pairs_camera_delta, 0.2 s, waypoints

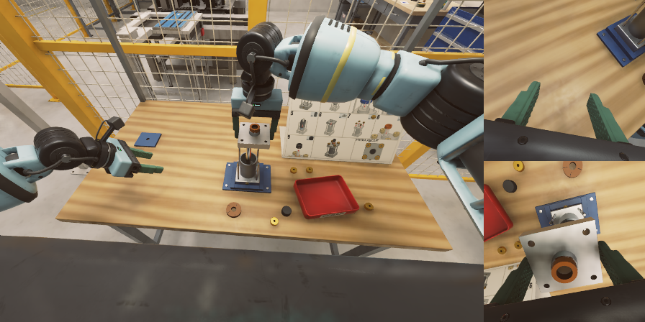R 34 -74 491, 0 63 78, -100 -6 5, 84. L -272 4 549, 48 14 87, 67 58 -47, 64. Base. Camera 558, 0 -62 -78

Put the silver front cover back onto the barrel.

R: position x=-13 y=+7 z=+11 rotation rx=+0.4 ry=-0.1 rz=+0.0 grip=-10 | L: position x=+0 y=+0 z=+0 | base forward=+0 left=+0 turn_left=+0.0
